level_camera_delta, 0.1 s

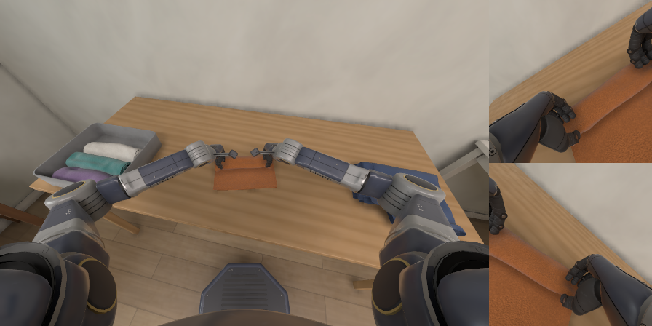R 100 577 462, -9 99 5, -6 -5 100, 26, tips 15 27 125, 21 68 125, 4 68 125, -12 67 122, -28 69 110. L -103 577 453, 9 99 5, -4 5 -100, 24, tips 15 -28 125, 21 -66 125, 4 -66 125, -12 -66 122, -28 -69 109. Base. Head 0 52. Camera 1426, 0 79 62, 100 0 0

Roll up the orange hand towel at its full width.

R500495501502500500499t500500500i500499500m500499500r500500500l500500500 L499495502501499500500t500500500i500499500r500500500l500499500 B500500500 E501500
